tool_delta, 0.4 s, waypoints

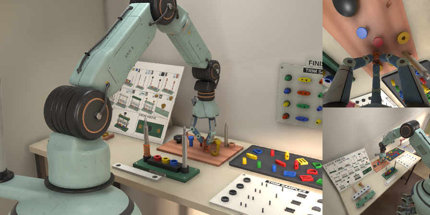R 142 555 1382, 0 100 0, 99 0 -14, 17, tips 0 -16 146, 15 8 146, -14 8 146. Base. Camera 610, -1 30 95, 100 3 0

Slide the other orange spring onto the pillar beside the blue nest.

R500500480500500500485t500508497i489495495m511494495
